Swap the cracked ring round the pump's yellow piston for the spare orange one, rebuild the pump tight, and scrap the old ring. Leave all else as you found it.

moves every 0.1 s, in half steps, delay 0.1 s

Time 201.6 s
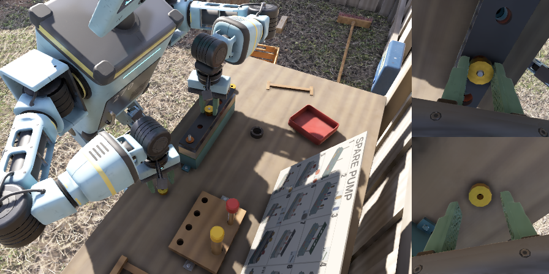C550 R466686360500600499413500451048e404635314 L501666413500600499405500531027e543628475

hold
hold
L500500500500476500500
L500500500500430500500
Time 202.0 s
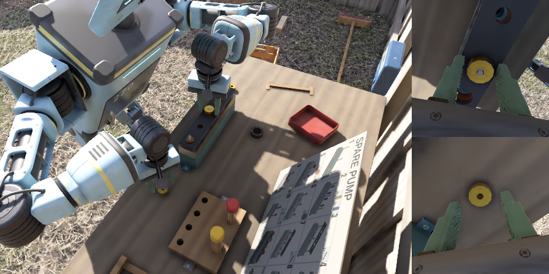C550 R466686360500600499413500451048e404634314 L501666413500600499405500531038e543628475

L500500500500398500500e498484501
L501500502500388500500
L501500502500386500500
L500500500500386500500e499480506
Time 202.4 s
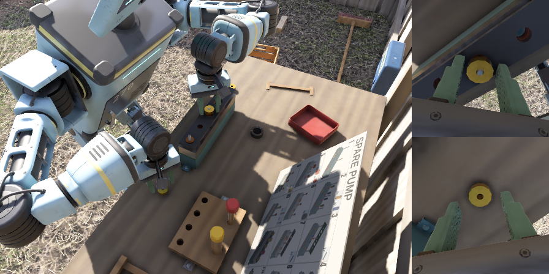C550 R466686360500600499413500451048e404635314 L501666413500600499405500468038e543625476

L500500500500386500500
L500500500498386501500
L500504500500386503500
Re499500498 L500500500500388500500e498480504
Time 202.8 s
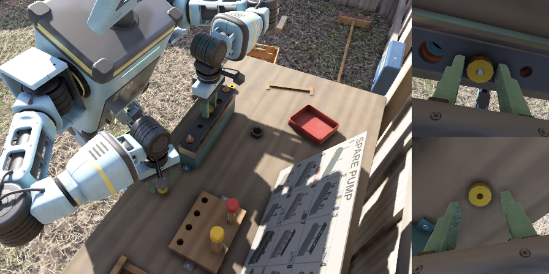C550 R465686360500600499413500451048e404634314 L501666413500600499460500408038e542622477

L500498500500388500500
L500498500500386500500
L500498500498386501500e496478505
L500502500498386501500
